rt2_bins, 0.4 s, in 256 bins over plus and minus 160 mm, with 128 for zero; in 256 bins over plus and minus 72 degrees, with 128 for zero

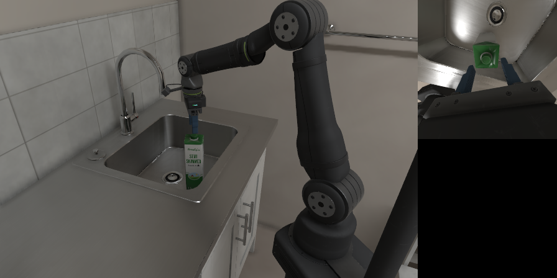R 505 209 274, 0 -1 -100, 99 -17 0, 60. Camera -414 509 783, 80 -32 -50, -36 -93 0

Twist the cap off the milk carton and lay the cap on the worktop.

0 127 129 124 128 128 128 140
